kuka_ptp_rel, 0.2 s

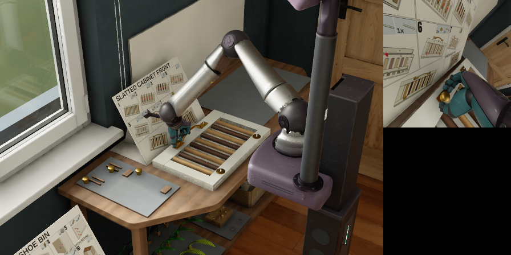R joints 23 70 37 88 85 -64 -45, 594 -82 56, 0 0 -100, 31 -95 0, 29, tips 15 24 124, 24 69 125, 6 69 125, -10 40 62, -22 39 57. Torso joints 745. Base. Camera -540 1453 1382, 47 -69 -55, -83 -56 -1

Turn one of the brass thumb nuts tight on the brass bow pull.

PTP_REL {A1 4.62, A2 -2.57, A3 -2.01, A4 6.10, A5 -16.23, A6 13.97, A7 -7.98}
GRIP(29.2)
SET_thumb({thumb_x -0.1, thumb_y 1.0, thumb_z 0.1})
SET_ring({ring_x 0.2, ring_y -0.2, ring_z 1.4})
SET_little({little_x 0.4, little_y -0.3, little_z 1.1})
